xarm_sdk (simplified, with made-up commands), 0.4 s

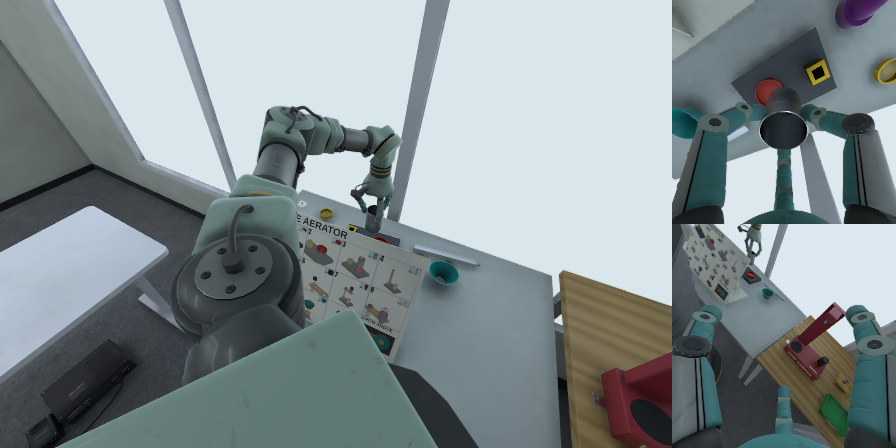R 361 -295 438, 39 82 -42, 89 -46 -5, 142, tips 0 -82 147, 71 41 147, -71 41 147. L 456 581 128, -1 0 -100, -64 77 1, 48, tips 0 31 146, 27 -16 146, -30 -17 146. Base. Head 63 44. Camera 62 74 688, 32 64 -70, 89 -45 0
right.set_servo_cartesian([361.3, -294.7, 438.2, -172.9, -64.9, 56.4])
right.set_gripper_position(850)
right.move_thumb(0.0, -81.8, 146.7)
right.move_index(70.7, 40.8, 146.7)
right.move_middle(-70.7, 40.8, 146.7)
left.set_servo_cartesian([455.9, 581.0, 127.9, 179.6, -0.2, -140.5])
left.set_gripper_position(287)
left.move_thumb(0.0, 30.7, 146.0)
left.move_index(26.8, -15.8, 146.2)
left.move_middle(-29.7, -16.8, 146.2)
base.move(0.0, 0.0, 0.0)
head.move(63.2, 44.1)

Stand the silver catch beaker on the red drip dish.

right.set_servo_cartesian([361.1, -294.6, 438.2, -173.0, -65.0, 56.5])
left.set_servo_cartesian([472.6, 553.4, 73.9, 179.6, -0.2, -141.0])
left.set_gripper_position(197)
left.move_thumb(0.0, 18.0, 141.4)
left.move_index(11.5, -6.8, 139.7)
left.move_middle(-13.3, -6.3, 140.2)
